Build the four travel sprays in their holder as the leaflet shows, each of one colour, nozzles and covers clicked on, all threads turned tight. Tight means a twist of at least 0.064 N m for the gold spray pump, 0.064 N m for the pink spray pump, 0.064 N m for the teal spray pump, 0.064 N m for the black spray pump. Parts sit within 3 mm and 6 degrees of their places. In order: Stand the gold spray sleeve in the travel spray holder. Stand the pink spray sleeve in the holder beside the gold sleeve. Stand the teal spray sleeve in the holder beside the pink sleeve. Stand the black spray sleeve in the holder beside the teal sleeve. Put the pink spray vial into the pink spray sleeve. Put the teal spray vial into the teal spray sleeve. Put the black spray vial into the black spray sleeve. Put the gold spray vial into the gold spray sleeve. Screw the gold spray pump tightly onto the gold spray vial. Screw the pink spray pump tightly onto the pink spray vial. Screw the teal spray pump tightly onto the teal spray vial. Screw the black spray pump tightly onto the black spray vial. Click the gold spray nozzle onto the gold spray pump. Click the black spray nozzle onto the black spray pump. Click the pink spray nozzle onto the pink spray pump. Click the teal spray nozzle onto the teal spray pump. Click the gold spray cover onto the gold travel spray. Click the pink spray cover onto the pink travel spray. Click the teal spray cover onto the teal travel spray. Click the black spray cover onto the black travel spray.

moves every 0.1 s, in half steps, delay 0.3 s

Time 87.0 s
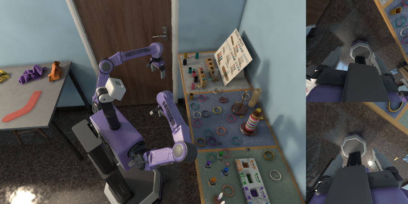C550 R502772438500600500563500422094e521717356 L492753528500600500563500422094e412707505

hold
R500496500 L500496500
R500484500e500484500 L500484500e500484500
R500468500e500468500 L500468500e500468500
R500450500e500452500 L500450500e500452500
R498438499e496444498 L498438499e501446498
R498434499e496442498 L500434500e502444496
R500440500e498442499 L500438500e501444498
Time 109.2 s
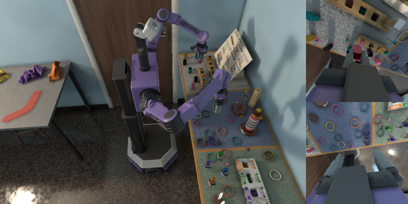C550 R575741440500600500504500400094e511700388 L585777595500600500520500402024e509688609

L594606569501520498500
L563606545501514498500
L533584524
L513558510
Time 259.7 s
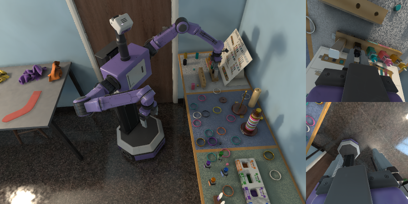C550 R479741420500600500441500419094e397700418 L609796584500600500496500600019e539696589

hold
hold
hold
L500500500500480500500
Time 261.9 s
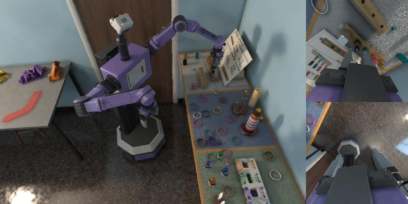C550 R479741420500600500441500419094e397700418 L608784583500600500439501579032e534689582

L385498406499382502500
L387502407499382502500
L392508411499382502500
L411536427499384502500
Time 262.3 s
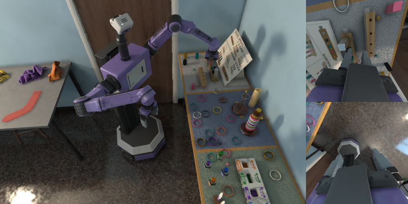C550 R480741420500600500441500419094e397700418 L594782571501600500403501524032e524680567

L434566444499384502500e472526420
L460598468499384502500e511546430
L481614484499384502500e537560440
L495612496497384501500e548564454
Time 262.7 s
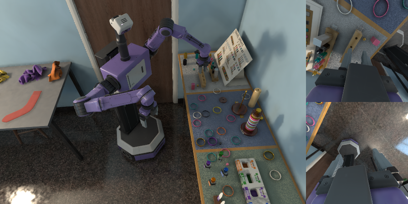C550 R479741420500600500441500419094e397700418 L576783556501600500410501457032e510677551

L500598500497390501500
L500570500498408499500
L498546499500432500500
L498524499500460500500e513512500
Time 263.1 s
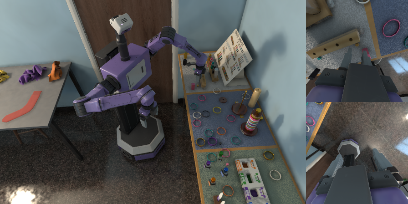C550 R479741420500600500441500419094e397700418 L571800552500600500456500410032e513686540

hold
hold
hold
hold
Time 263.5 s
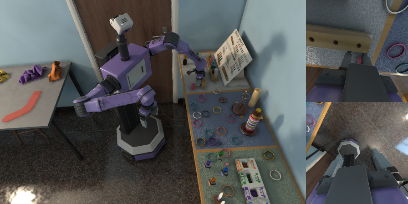C550 R479741420500600500441500419094e397700418 L571810552500600500499500400032e518692537

L499514502
L499528502
L499532502
L502524501
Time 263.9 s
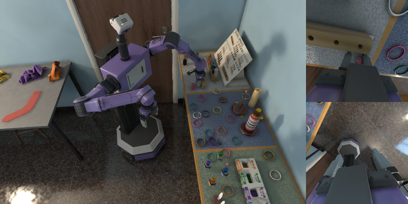C550 R479741420500600500441500419094e397700418 L571811552500600500502500400032e519692538

L500514500
hold
hold
L499500502500500500468
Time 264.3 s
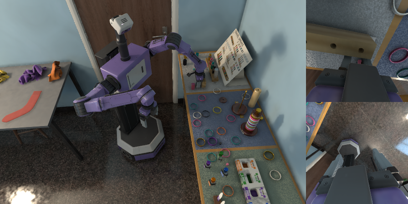C550 R480741420500600500441500419094e397700418 L571815552500600500502500400032e521694538

hold
hold
hold
L500496500
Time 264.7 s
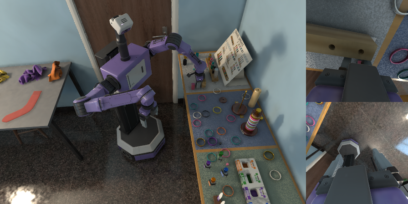C550 R479741420500600500441500419094e397700418 L571816552500600500501500400014e521694538

L500478500
L500452500
L500416500
L502388505e442438519
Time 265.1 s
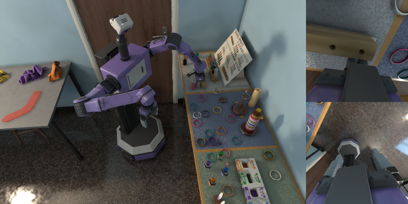C550 R479741420500600500441500419094e397700418 L571815552500600500502500400014e522694538

L511374528
L525378554
L545406592
L562440622
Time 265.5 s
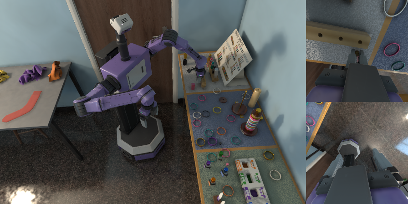C550 R479741420500600500441500419094e397700418 L572799553500600500501500400014e513685541

L572472643e564502570
L575490651e576516574
L576498653e577526576
L576500653
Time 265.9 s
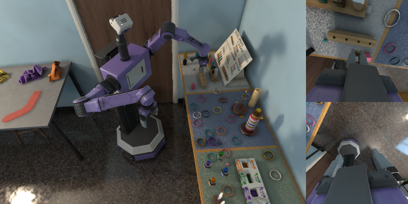C550 R479741420500600500441500419094e397700418 L580786570499600499501499400014e516681552

L576502653
L576502653
L576502653
L574502648e556564597
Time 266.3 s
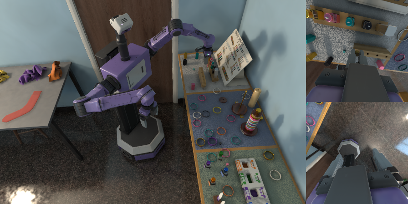C550 R479741420500600500441500419094e396700418 L593786595499600499501499400014e529686566

L563502628e546564584
L549502601
L531508561
L517514530
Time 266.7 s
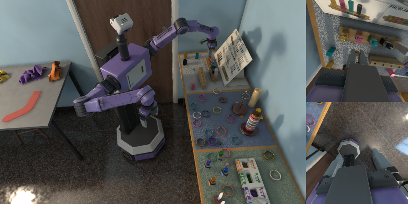C550 R479741420500600500441500419094e396700418 L604786617499600499501499400014e537692579

L507516508
L502512501
hold
L500504500
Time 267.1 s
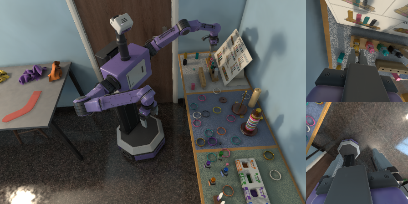C550 R479741420500600500441500419094e397700418 L609787627500600499502499400014e542700588

hold
hold
hold
L497504501
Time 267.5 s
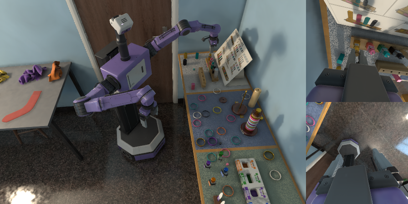C550 R479741420500600500441500419094e397700418 L609789627500600500501500400014e542701588

L495510502
L493516501
L496520500
L497516501
L499512502
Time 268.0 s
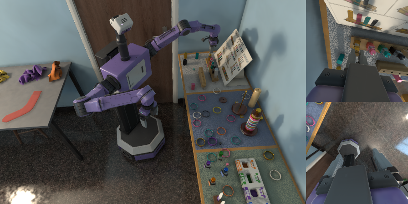C550 R479741420500600500441500419094e397700418 L609790627500600500502500400014e542701588

L500512500
L500514500500500500500
L500516500
L500518500
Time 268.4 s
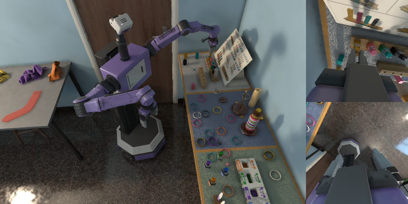C550 R479741420500600500441500419094e397700418 L608791627500600500501500400014e543702588

L500520500
L499524502
L499528502
L499532502
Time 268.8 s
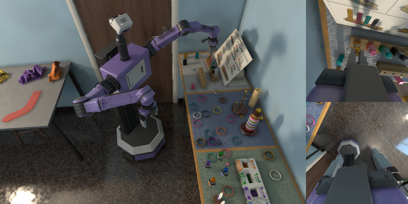C550 R479741420500600500441500419094e397700418 L608791627501600500501500400014e543702588

L500532500
hold
hold
hold
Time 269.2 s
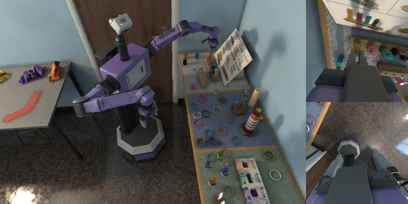C550 R479741420500600500441500419094e397700418 L608792627501600501501501400014e543702588

L499514502
L499504502498500504513
L499502502
hold
hold
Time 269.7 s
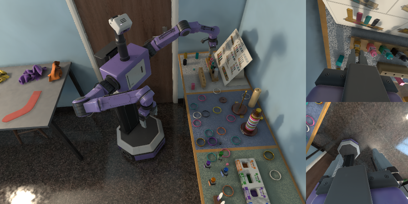C550 R479741420500600500441500419094e396700418 L608792627501600500501500400014e543702588

L496490498
L498476499
L501462498
L497454492
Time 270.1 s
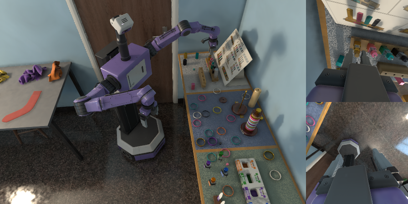C550 R480741420500600500441500419094e397700418 L608793627500600500501500400027e543702588

L489458477
L473472445
L458486411e467448429
L441496381e457442409
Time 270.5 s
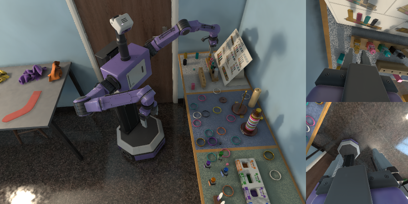C550 R480741420500600500441500419094e397700418 L608787627500600500501500400027e541698587

L433498362500500500500e446442399
L426498352e437448399
L425498349e432454401
L423500350e427462406
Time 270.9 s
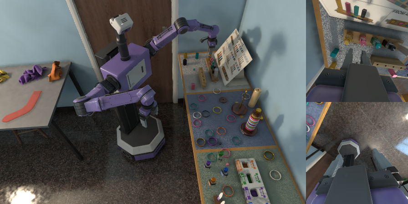C550 R479741420500600500441500419094e397700418 L603784615500600500501500400027e537692578

L425502351e425470411
L425502354e424478417
L431502361e426484427
L445500388e438490444
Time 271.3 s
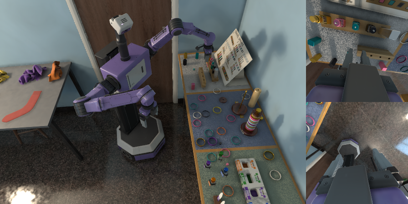C550 R479741420500600500441500419094e397700418 L590784591501600500501500400027e525683562

L459500419e456494462
L479500457
L490502480
hold
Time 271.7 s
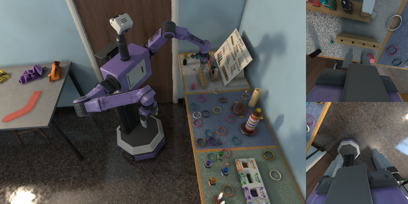C550 R479741420500600500441500419094e397700418 L578784566501600501501501400027e511680547

hold
hold
hold
B500500497
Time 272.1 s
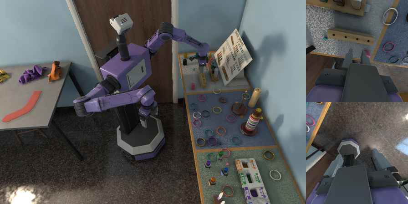C550 R479741420500600500441500419094e397700418 L576784562500600500501500400027e510680546

B501500489
B502500476
B504500462
R497502496 L500498496 B505500450
B506500440
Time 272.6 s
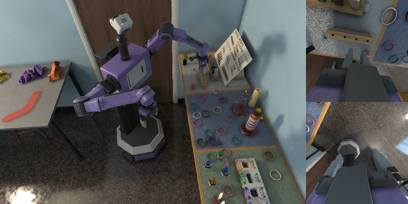C550 R478741419500600500440500420094e395700418 L576784561500600500500500400027e510680545

R496500498 L500500496 B506500431
L499500497 B507499425
B508499421
B508499419
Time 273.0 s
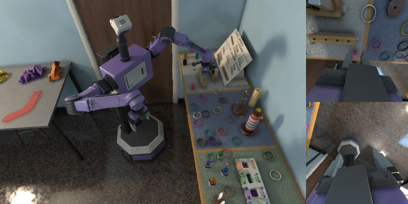C550 R460742411500600500429500430094e376700425 L579784536500600500485500401027e511680529

R498500499 L500500500500502500500 B508499419
L500500500 B507499422
B507499427
B506499434
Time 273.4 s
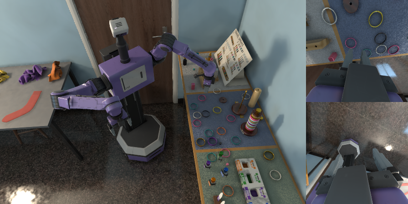C550 R436741406500600500416500446094e358700434 L577784504500600500465500406027e510680513

R502500501 B506500442
L501500503 B504500453
B503500465
R504498502 B502500477
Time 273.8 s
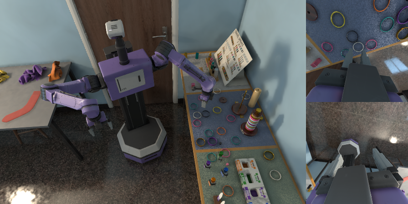C550 R409741405500600500407500465094e339700449 L568784471500600500446500416027e504680494

R504498502 L503500504500498500500
L503500504 B506500498
B517500502
B530500503
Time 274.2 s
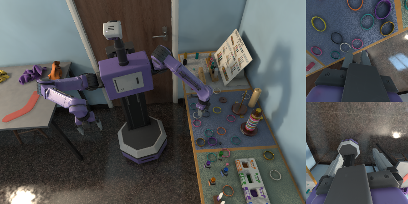C550 R396741407500600500403500475094e331700459 L561784456500600500437500423027e500680485

B542500504
B552500504
B560500504
B565500505
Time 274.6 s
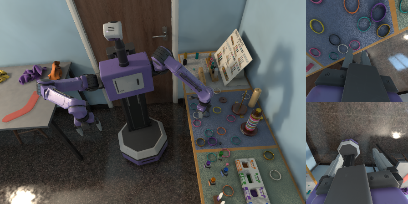C550 R398741400500600500403500475094e334700448 L563784449500600500437500422027e503680475

B568500505
B568500505
B566500504
B562500504
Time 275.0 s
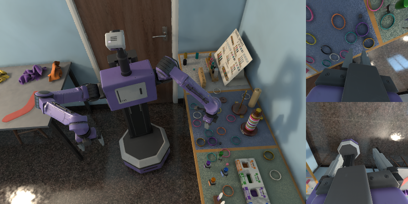C550 R406741375500600500403500474094e341700422 L570784425500600500438500421027e510680451

B556500504
R500498504 B546500504
B535500503
B523500501
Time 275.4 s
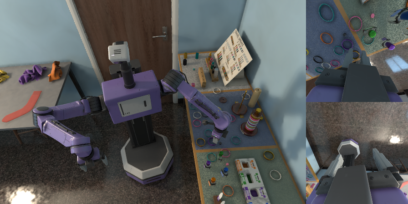C550 R414742348500600500404500473094e349700396 L578784400500600500439500421027e517680427

B511500501
B503500504
B502500513
B505500525
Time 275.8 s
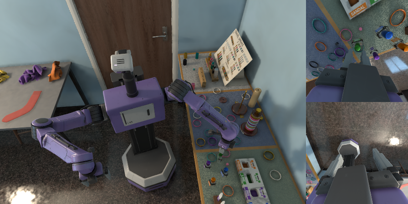C550 R419742336500600501404500472094e352700386 L582785389500600501440501420027e520680417

L503502499 B508501538
R507502494 L505504498 B510501549
B512501559
R504498502 B514501566
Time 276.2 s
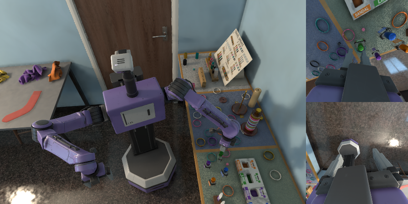C550 R423741334500600500405500469094e355700381 L585784393500600500442500418027e522680418

B516501573
R503500499 L502500501 B517501578
B517502582
L502502501 B517502584
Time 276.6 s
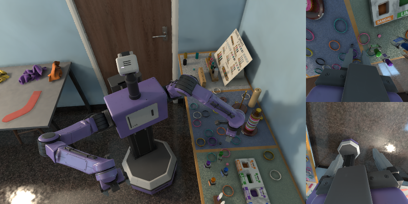C550 R450741326500600500412500452094e378700356 L598784414500600500459500409027e532680428

B517502583
B517502580
B516502577
B515501571
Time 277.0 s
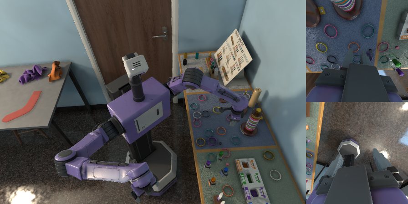C550 R481742322500600500424500435094e400700339 L607784439500600500478500402027e539680438

B513501564
B511501556
B509501547
R496498500 L498498499 B508501535
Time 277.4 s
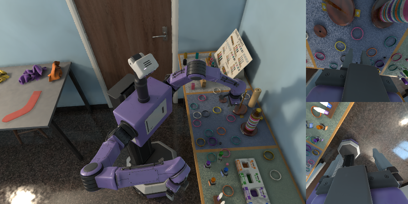C550 R514741325500600500440500420094e431700325 L611784467500600500500500400027e545680452

L499498497 B505501523
B502501512
R495500497 L500498496
hold
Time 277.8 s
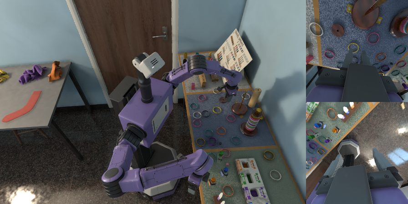C550 R534741332500600500452500412094e452700319 L610784486500600500514500401027e547680461

hold
hold
hold
hold
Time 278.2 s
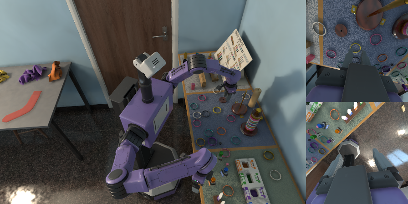C550 R536741332500600500454500411094e454700318 L610784488500600500516500401027e547680462

hold
L501496483 B500500500
L503492461500502500504
L506492421500504500500e481498484
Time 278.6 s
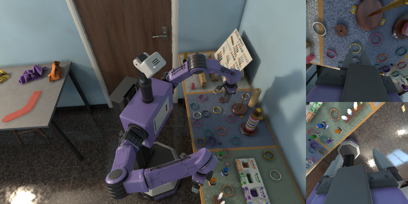C550 R536741332500600500454500411094e454700318 L610784488500600500516500401027e547680462

L508496386500506500500e480496486
L504498360500508500500e482492496
L499498349500508500500e485492499
L484498346498510499500e487490505
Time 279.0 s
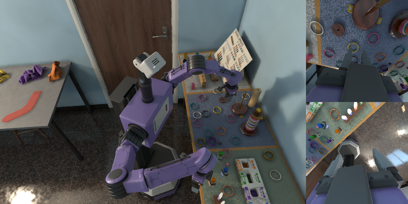C550 R536741333500600500454500411094e454700318 L611783483500600500515500401031e546680460

L471500347498510499500e488490503
L456498351498510499500e486488507
L440500356497508501500e485490504
L426500361497508501500e486490507
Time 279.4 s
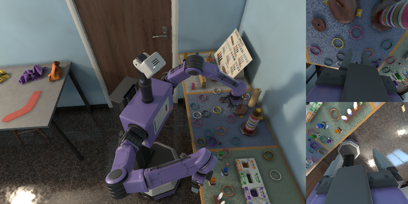C550 R536741332500600500454500411094e454700318 L610783459500600501511501401031e543679459

L416506369497508501500e491494505
L421530387498508499500e506504496
L432560410e519520483
L454592443500504500500
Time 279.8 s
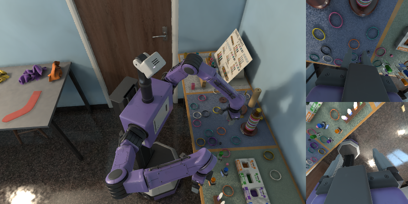C550 R536741332500600500454500411094e454700318 L602783434500600501506501400031e540677459

L474612470499502502500
L490610489
L496596498
L499570502
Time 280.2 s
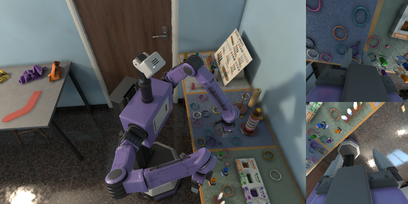C550 R536741332500600500454500411094e454700318 L589793417501600501502501400031e543682455

L499546502
L500524500
hold
hold
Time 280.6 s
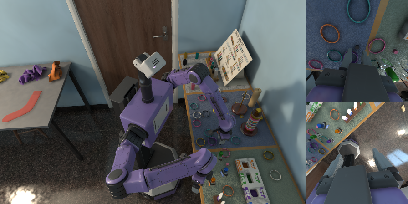C550 R536741332500600500454500411094e454700318 L588809417500600500502500400031e549689450

hold
L504516502
L506530501
L507534499
